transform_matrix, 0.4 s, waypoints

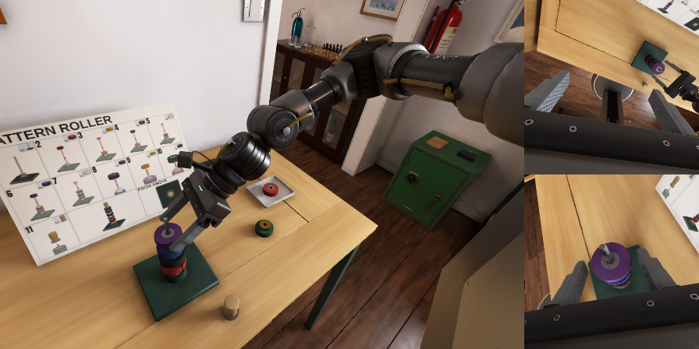R 517 -74 166, 25 70 -67, 94 -34 0, 69. L 571 159 513, 0 0 -100, 0 -100 0, 110. Camera 205 89 582, 45 -64 -62, -76 -64 11
right matrix: 0.232 0.940 0.252 0.517 0.628 -0.342 0.699 -0.074 0.743 -0.004 -0.669 0.166; gripper: 0.069
left matrix: 1.000 0.001 -0.002 0.571 0.001 -1.000 0.000 0.159 -0.002 0.000 -1.000 0.513; gripper: 0.110

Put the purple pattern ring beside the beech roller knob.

right matrix: 0.232 0.940 0.252 0.519 0.628 -0.342 0.699 -0.067 0.743 -0.004 -0.669 0.164; gripper: 0.029
left matrix: 1.000 0.001 -0.001 0.571 0.001 -1.000 0.000 0.158 -0.001 0.000 -1.000 0.513
